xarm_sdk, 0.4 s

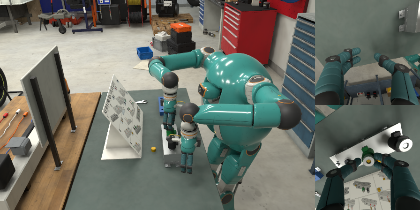R 390 94 134, 0 0 -100, 63 78 0, 29, tips 0 -23 145, 12 23 147, -12 22 147. L 426 375 134, 0 0 -100, -55 -83 0, 31, tips 0 24 145, 12 -24 147, -12 -24 146. Base. Camera 755 1065 830, -26 -83 -49, -95 32 -4
right.set_servo_cartesian([389.7, 94.2, 134.4, 179.8, -0.2, 141.0])
right.set_gripper_position(192)
right.move_thumb(0.0, -23.2, 145.4)
right.move_index(11.5, 22.6, 146.8)
right.move_middle(-11.5, 22.3, 146.7)
left.set_servo_cartesian([425.9, 375.4, 133.8, 179.9, 0.1, -33.6])
left.set_gripper_position(208)
left.move_thumb(0.0, 24.0, 145.2)
left.move_index(11.5, -23.9, 146.8)
left.move_middle(-11.5, -24.1, 146.5)
base.move(0.0, 0.0, 0.0)

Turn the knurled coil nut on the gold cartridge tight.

right.set_servo_cartesian([389.6, 94.2, 135.3, 179.8, -0.2, 140.9])
right.set_gripper_position(28)
right.move_thumb(0.0, -10.2, 141.4)
right.move_index(11.5, 11.8, 143.9)
right.move_middle(-11.5, 12.1, 143.9)
left.move_thumb(0.0, 23.8, 145.1)
left.move_index(11.5, -23.7, 146.8)
left.move_middle(-11.5, -24.6, 146.4)
